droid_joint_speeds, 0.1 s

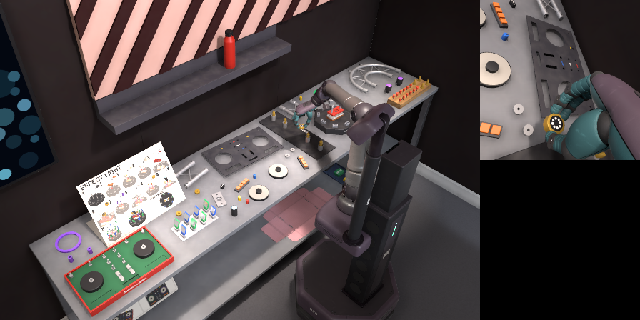R joints 39 14 10 90 36 71 -89, 490 -120 188, 0 1 -100, 66 75 1, 21, tips 15 29 124, 24 65 125, 6 65 126, -10 43 56, -22 41 51. Torso joints 444. Base. Camera -650 1332 1588, 55 -50 -67, -68 -74 -1

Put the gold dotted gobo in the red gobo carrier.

[0.27, 0.40, -0.19, -0.56, 0.05, 0.10, -0.01, 0.94, 0.000, 0.000, 0.000, 0.000, 0.000, 0.000, 0.000, 0.000, 0.000, 0.000, 0.000, 0.000, 0.000, 0.000, 0.000, 0.000, 0.000, 0.000, 0.00]
